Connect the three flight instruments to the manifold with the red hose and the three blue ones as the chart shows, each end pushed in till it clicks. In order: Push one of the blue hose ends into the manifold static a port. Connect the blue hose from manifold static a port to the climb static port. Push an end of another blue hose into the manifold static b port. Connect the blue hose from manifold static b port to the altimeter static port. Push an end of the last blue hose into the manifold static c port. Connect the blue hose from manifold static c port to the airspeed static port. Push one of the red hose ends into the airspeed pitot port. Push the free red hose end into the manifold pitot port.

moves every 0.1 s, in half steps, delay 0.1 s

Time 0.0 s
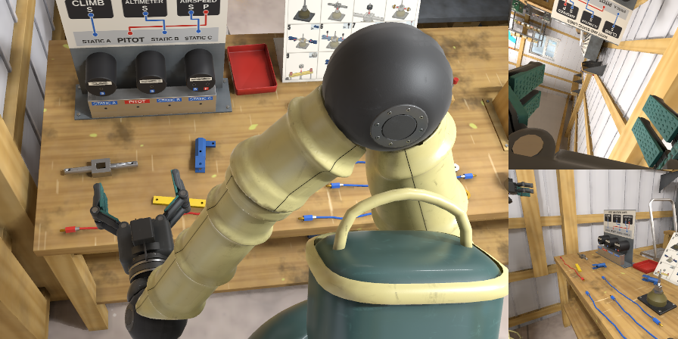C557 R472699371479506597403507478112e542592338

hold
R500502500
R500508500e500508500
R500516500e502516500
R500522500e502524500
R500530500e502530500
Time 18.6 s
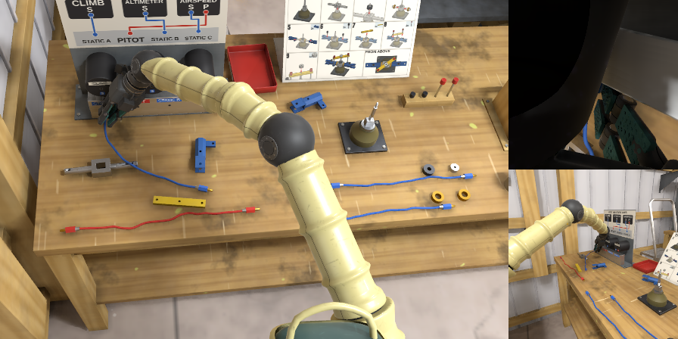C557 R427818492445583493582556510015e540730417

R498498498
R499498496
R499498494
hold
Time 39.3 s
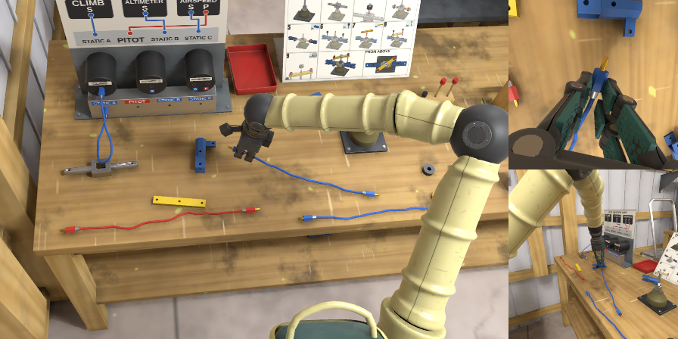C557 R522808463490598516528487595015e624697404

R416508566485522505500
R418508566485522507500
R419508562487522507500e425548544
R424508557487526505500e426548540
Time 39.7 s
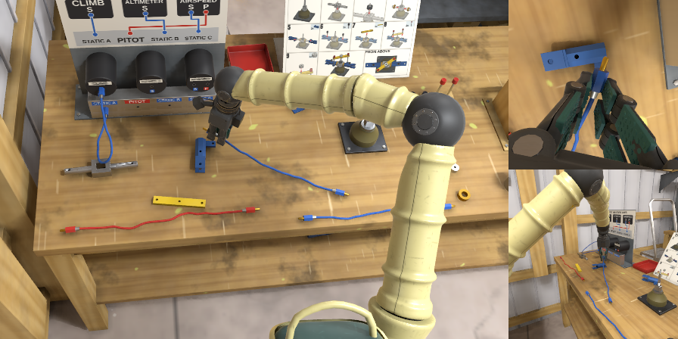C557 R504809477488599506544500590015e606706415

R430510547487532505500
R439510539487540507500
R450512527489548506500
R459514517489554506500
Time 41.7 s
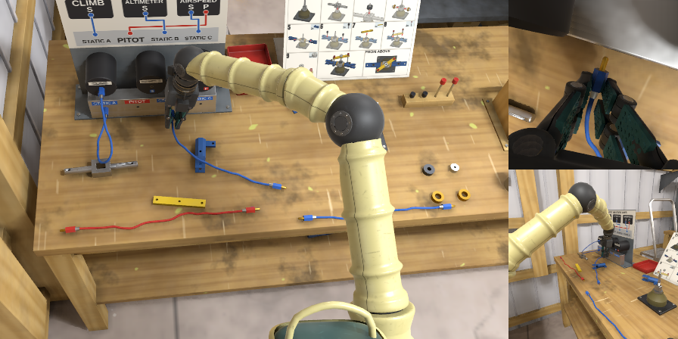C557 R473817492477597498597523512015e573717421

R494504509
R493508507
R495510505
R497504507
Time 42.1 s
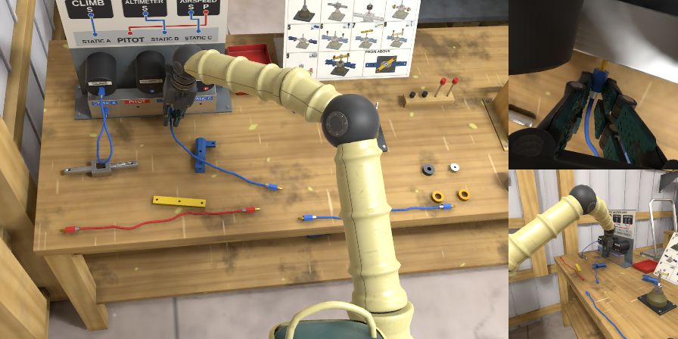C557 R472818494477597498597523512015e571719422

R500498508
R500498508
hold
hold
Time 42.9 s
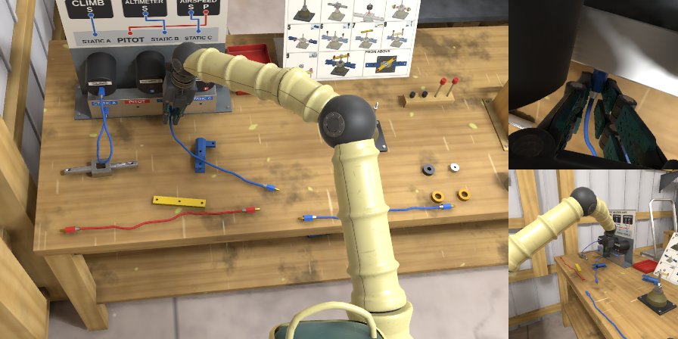C557 R471818496477597498596523512015e570721423

R497500517
R498500511
hold
hold
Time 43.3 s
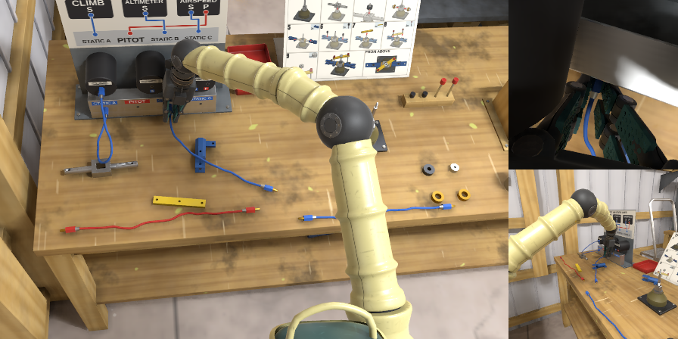C557 R471818498477597497597523512015e569723424

R499498504
R500498498
R501498494
R500498492
hold
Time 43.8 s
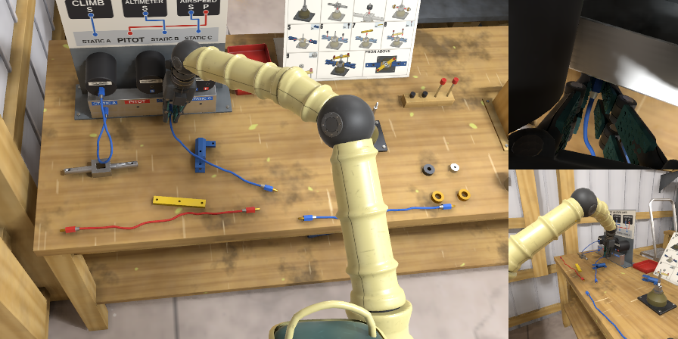C557 R471818498477597498596523512015e570722423

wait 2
R501498496
R500498498498500500514
R500498498500500500512
hold
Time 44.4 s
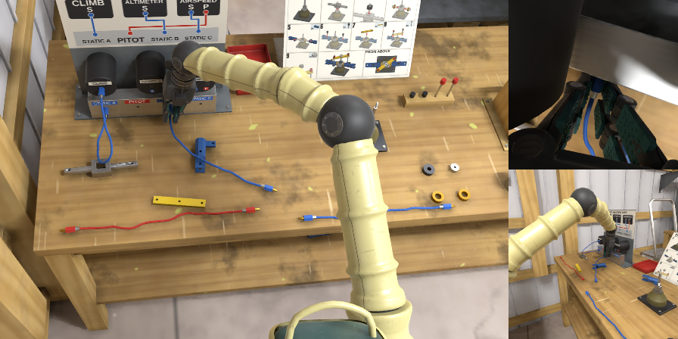C557 R471818498477597498596523512016e570722423

hold
hold
hold
R502492498
R505482495
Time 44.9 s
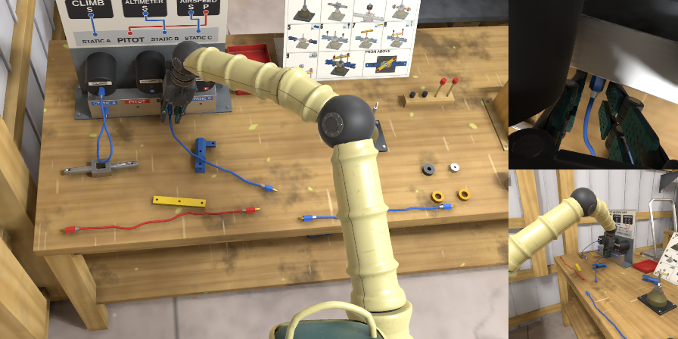C557 R471818498477597498596523512028e570721423

R509464486
R516446476e527466484
R521432463
R526426456500502500500
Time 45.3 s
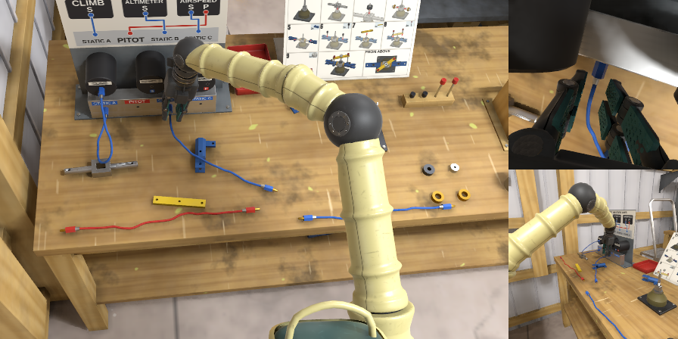C557 R473811495477597499596523512028e574716421

R533432450500510500500
R540444449501522504520
R555464448504540507500
R567484447504556509500
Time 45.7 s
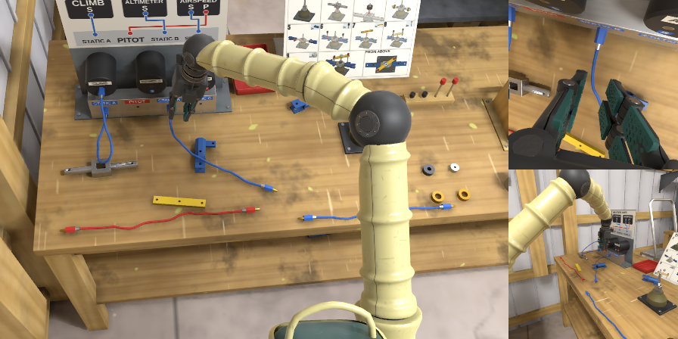C557 R480797485475597502597525504028e583702411

R577506445507574513500e531408402
R584522444509586514500e496404380
R591530445504592511500
R593532446500594508500
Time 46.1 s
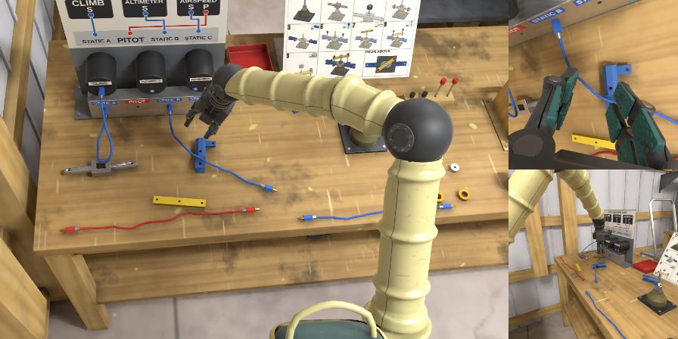C557 R497797473471593521583536457048e589682390

R590534449491592504500
R588536449482588500500
R584538452471582496500e427492452
R580540451462580494500e445504481
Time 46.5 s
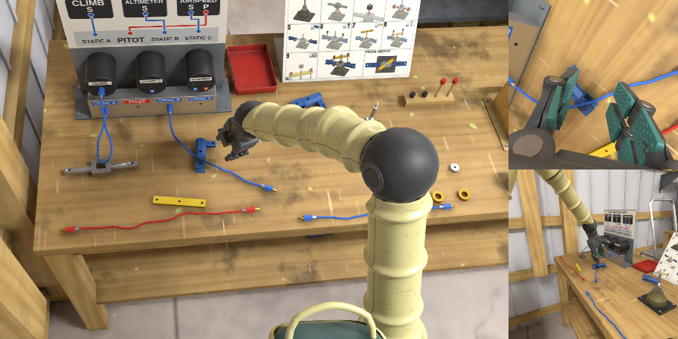C557 R517804462484594532535535413048e572671366

R574540452458576492500e460512502
R566536456460570494500e470516514
R548526468471552496500
R530518477479532496500
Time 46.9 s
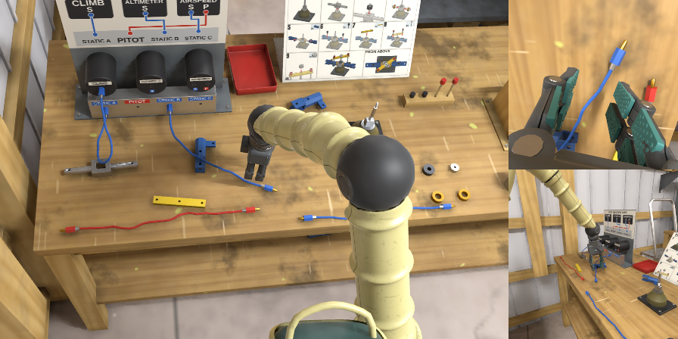C557 R532812453498599512487512402048e564672365

R512510487487514497500
hold
hold
R500498500
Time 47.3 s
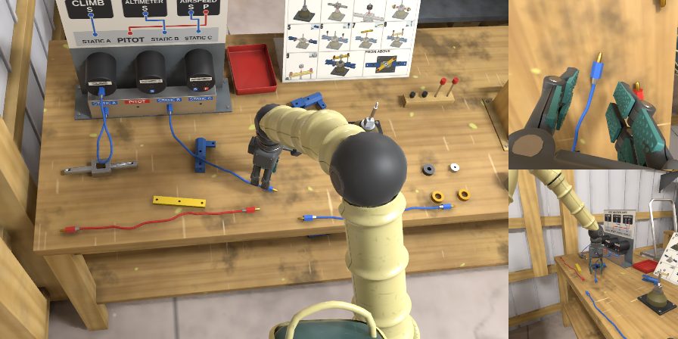C557 R537815449501600500467500406048e563674367

R500500500500500500482
R500508500500498500500
R500516498500496500500
R500530498500492500500
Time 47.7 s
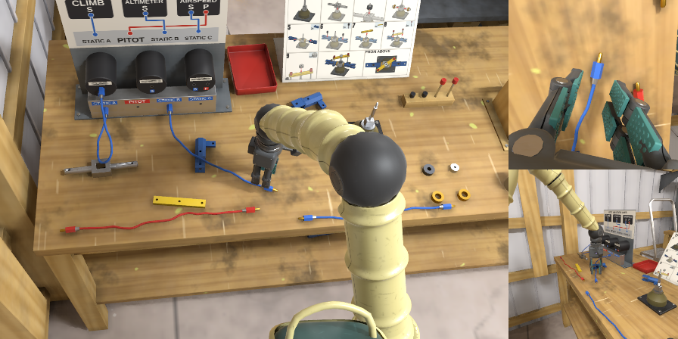C557 R537816449501600500467500405030e562674367

R499542496500490500500
R499542496
R498534498500496502500
R498528498
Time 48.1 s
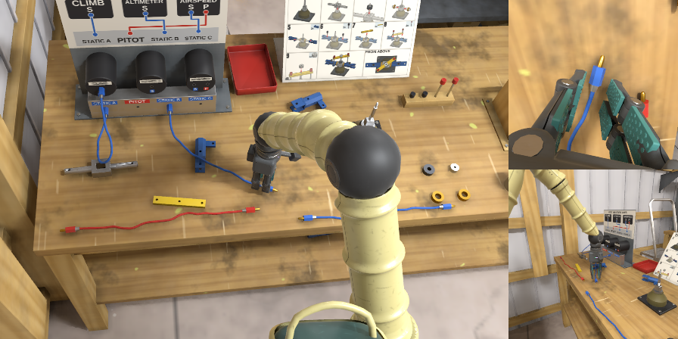C557 R537824449501600499472500404030e562677372

R500524500
R500516500
R500510500e500504508
Re500504508
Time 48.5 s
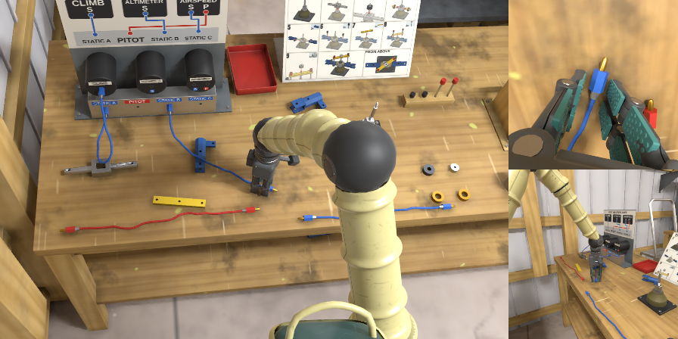C557 R537828449500600500474500404030e561678375

R500508500500500498471
hold
R500508498
hold
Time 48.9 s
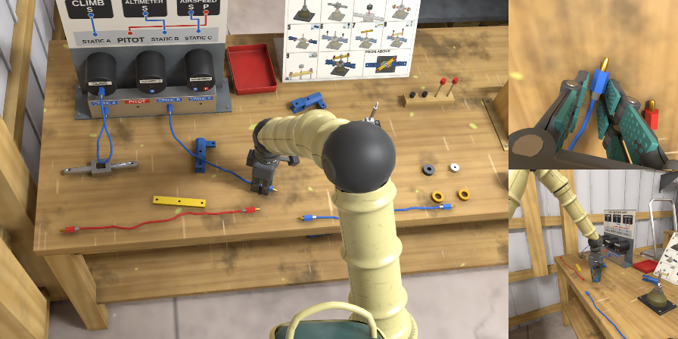C557 R537828449501600501473501404016e561678375

hold
hold
R497496496
R496480499
R487454505502494500500e511484475
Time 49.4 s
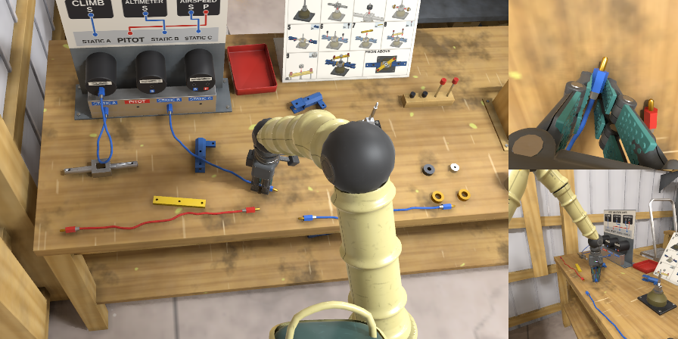C557 R537828449501600500474500404015e561678375

R474434512506484501500
R455424519515468501500
R438426527523452501500
R421428535531436502500
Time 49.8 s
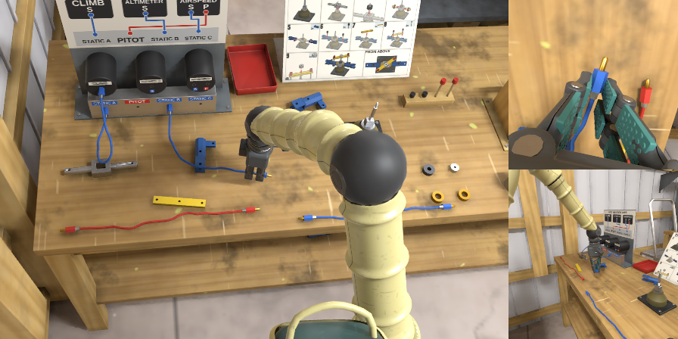C557 R530814452500600508491508401015e563674368

R410430541535424503500
R406434542536420505500e547488501
R403436543534418507500e566494523
R402446541528416508500e586510560
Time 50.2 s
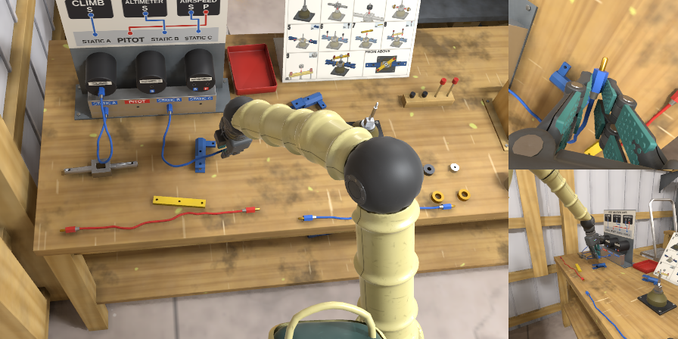C557 R513800459491596527537529412015e568671363

R400458541520414510500e601530596
R402474541509416513500e599554623
R406486538501418514500e593580644
R408496539497420515500e564598644
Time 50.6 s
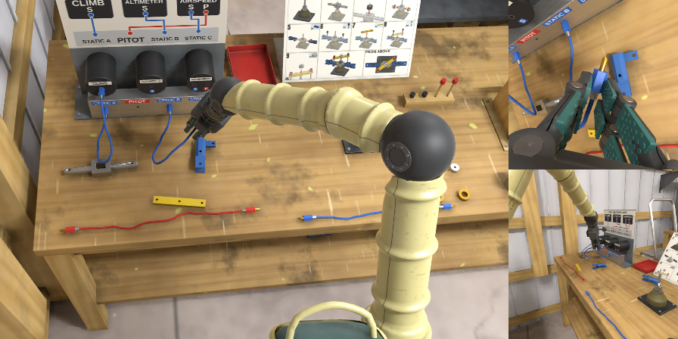C557 R492791468468590528579542455015e585676380

R414504546495424513500e516602625
R419514553494436511500e474596603
R430524557496454509500e459592588
R446528556497472507500
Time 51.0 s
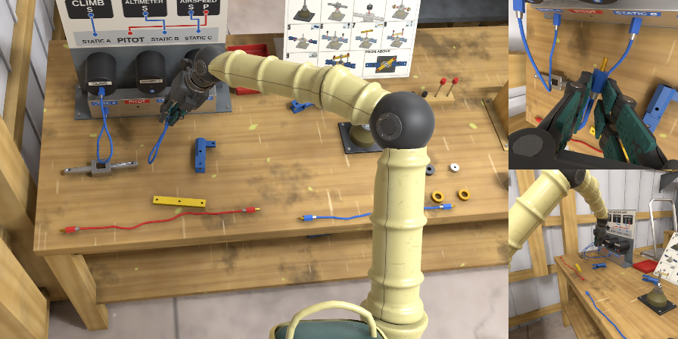C557 R471792479452588500588548504015e589696406

R464530554499488504500
R479522539498496502500
R488514521
R495506507
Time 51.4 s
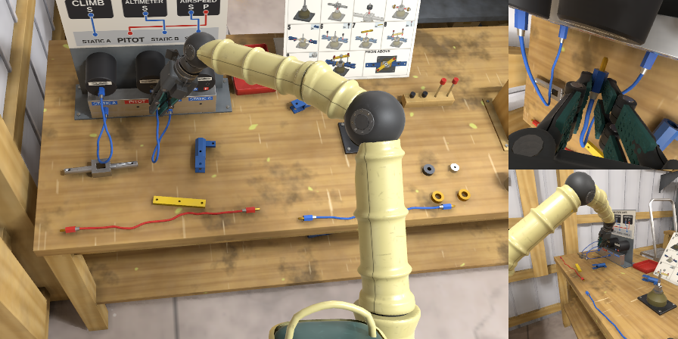C557 R464797489450587494586550511015e581710418

R498502502
hold
hold
R497494505
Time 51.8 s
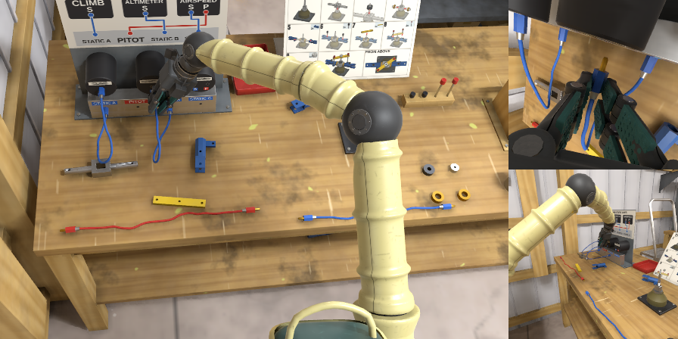C557 R464798489450587494586550511015e580711418

R494490509
R492488512
R494492509
R494496509
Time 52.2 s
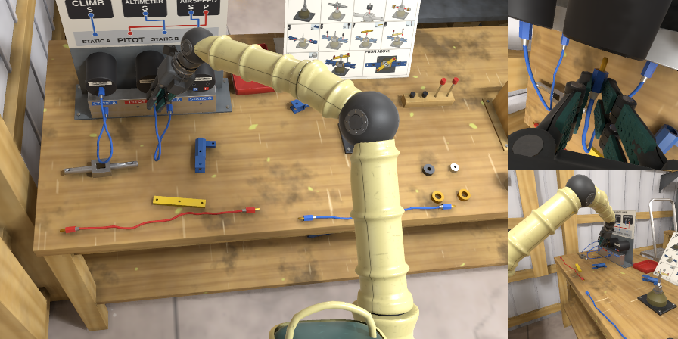C557 R462796491450587494586550511015e579712419

R493504507
R491508508
R491508508
R495502507
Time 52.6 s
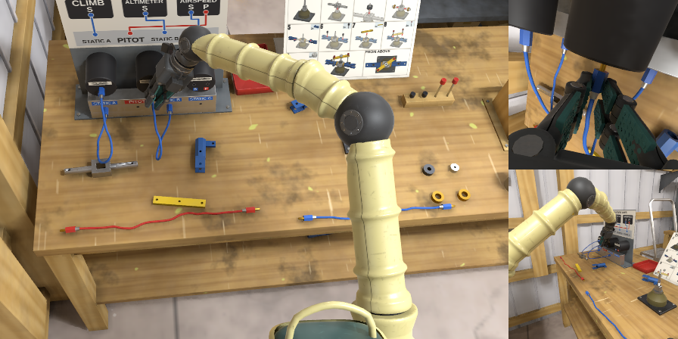C557 R461797493450587494586550511015e577713419

R498500511
hold
hold
hold
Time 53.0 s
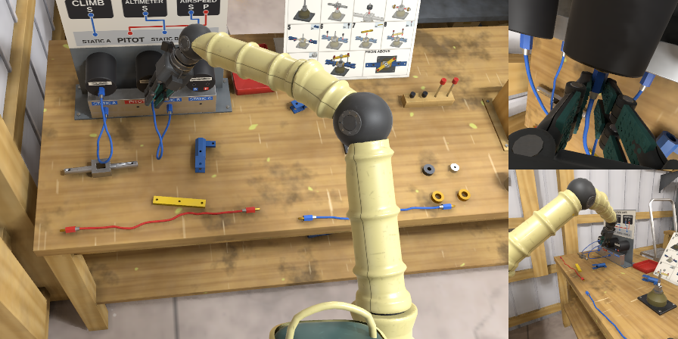C557 R461796494450587494586550511015e576714420

hold
R499502506
R499500513
R498500519
R498500521
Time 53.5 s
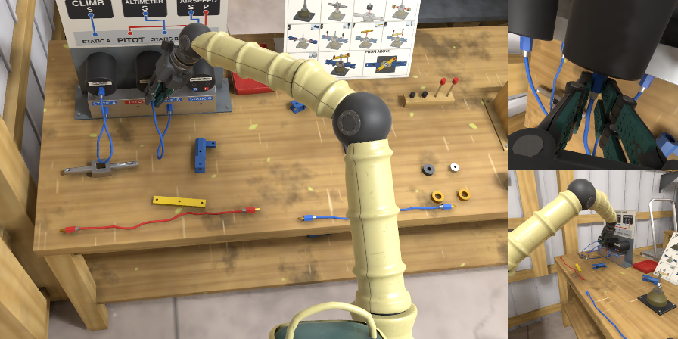C557 R461796495450587494586550511015e576715420

hold
R499502513
hold
hold
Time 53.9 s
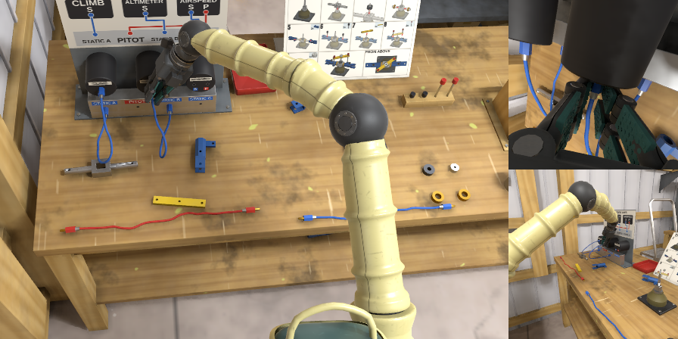C557 R461796497450587493586550511015e575716421

R499500504
R500500498
R501500496
R503500493
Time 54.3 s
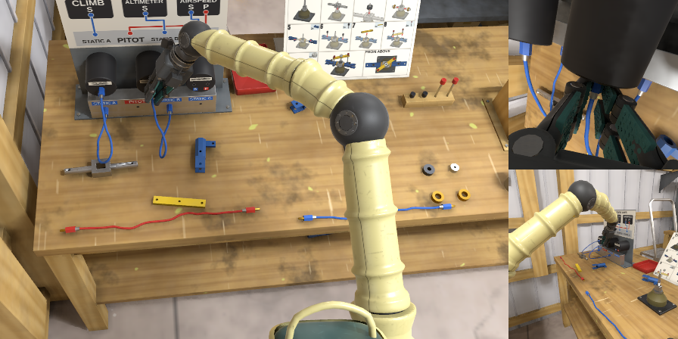C557 R461796497450586494586550511015e575716421

hold
hold
R501500496
R500500498500500498515
R500500500500500498512
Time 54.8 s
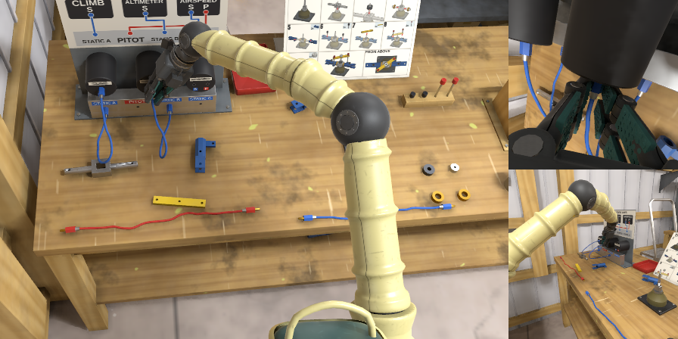C557 R461796497450586495586550511015e576715421

hold
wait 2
R500500498
hold
hold
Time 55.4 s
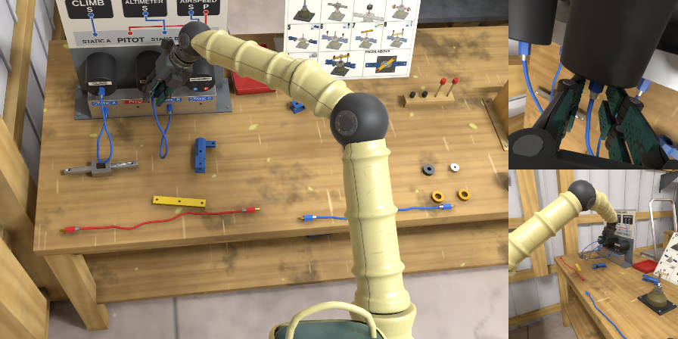C557 R461797497451587494586550511028e575716420

hold
R504492497
R509486494
R519474482
R528468466502498500500
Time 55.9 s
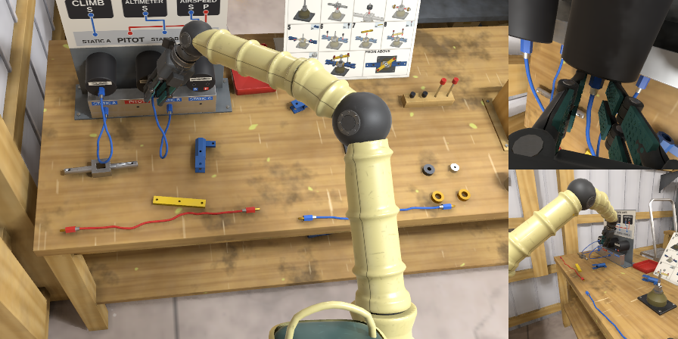C557 R462795496451587494586550511028e576714420

R542468448505494497500
R554476436511488494520e557442462
R570490433518480488500e560438455
R582504434525474483500e559438447
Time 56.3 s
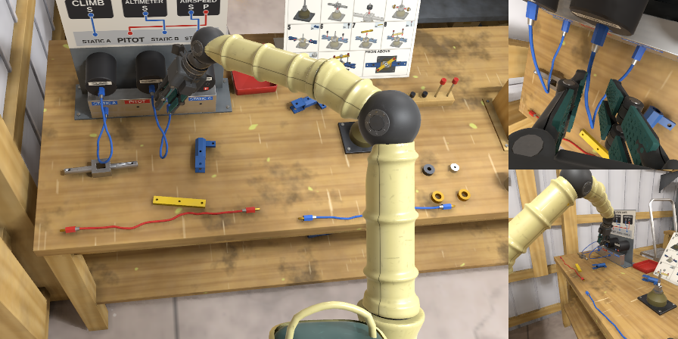C557 R470789486453588496586547517028e586704413

R593514438530470479500
R602520440532466477500
R604522442534462475500
R605522444536462474500
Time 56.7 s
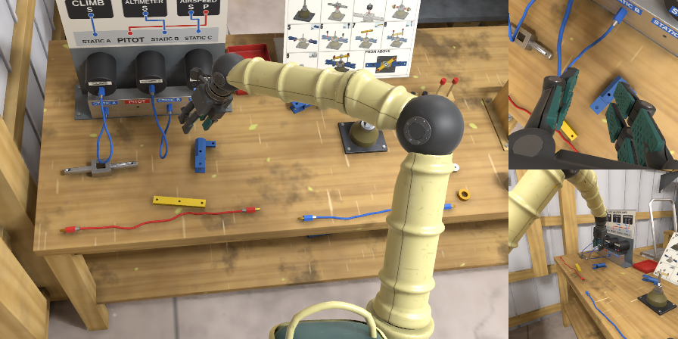C557 R493793471466594509584526548048e599691401

R605522444536462474500
R604522442534462475500
R603524444528462478500e534458426
R599524445522464479500e542470438
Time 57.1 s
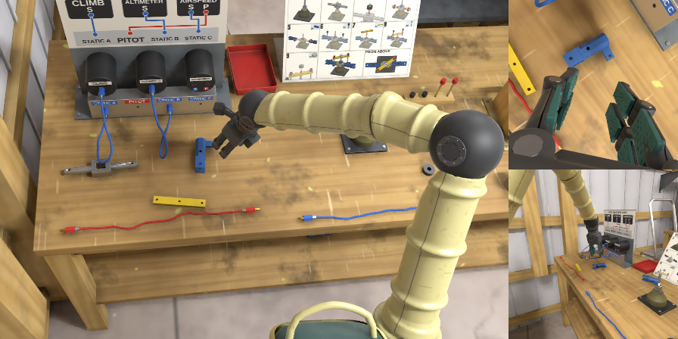C557 R516797459478594526569496573048e607678384

R595526448512464479500
R590526449504464481500
R586526452494464483500
R584526454489464484500
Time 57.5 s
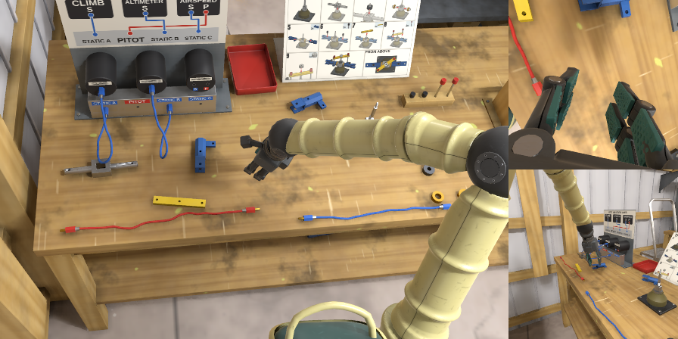C557 R536803448483594528545482587048e619674374

R582526454484466483500
R582526452484466483500e601546514
R582526452484464483500
R584528454484464483500
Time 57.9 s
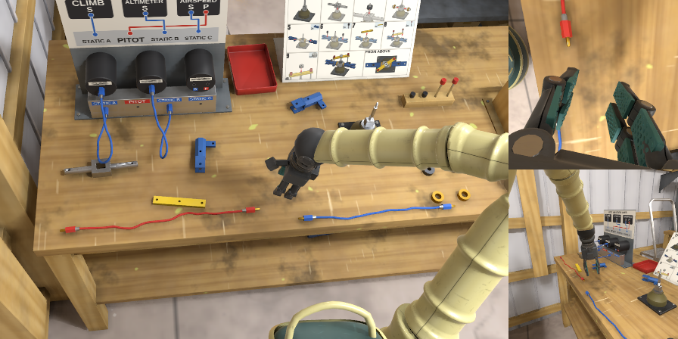C557 R552808439487598516523487597048e642682375

R579526455485466485500
R571522457485470485500e569542500
R555516470489478488500e572556512
R538512484494486491500e565558519
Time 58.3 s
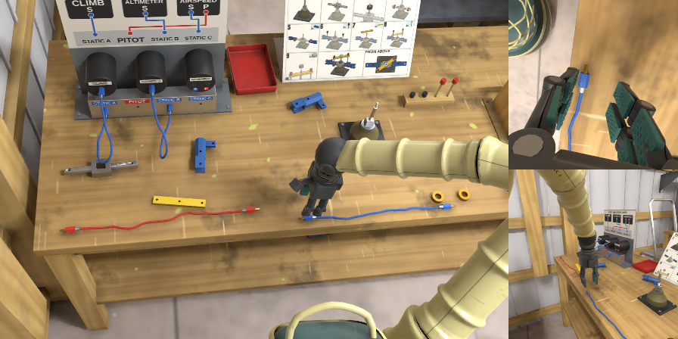C557 R570814428496600502495497600048e659691375

R517506494e536536515
R504500497497498496500
hold
hold
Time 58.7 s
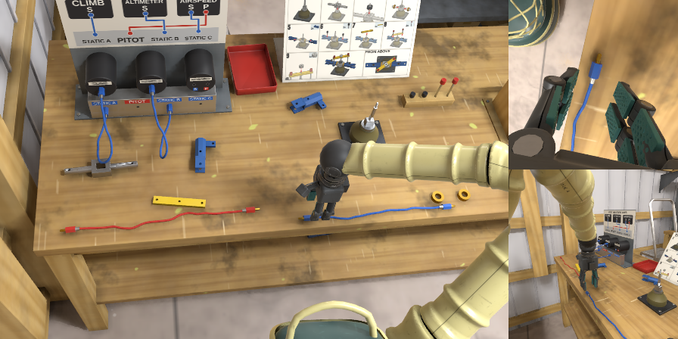C557 R574815426499600500490500600048e668700377

R502508500500500500482
R502518500
R502532500500498500500
R502542500
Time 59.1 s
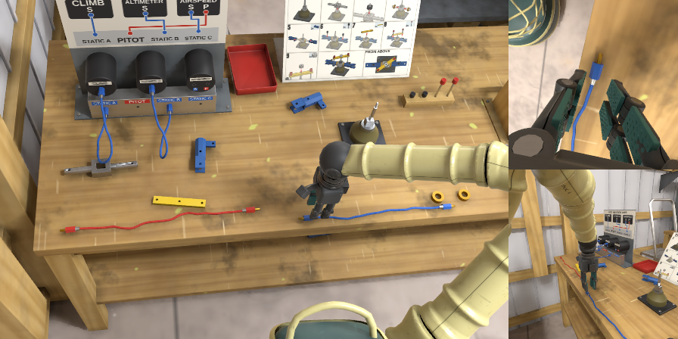C557 R574817426499600500490500600030e668700378

R502540500500498500500e494512520
R502534498e497512517
R502528498
R500524498
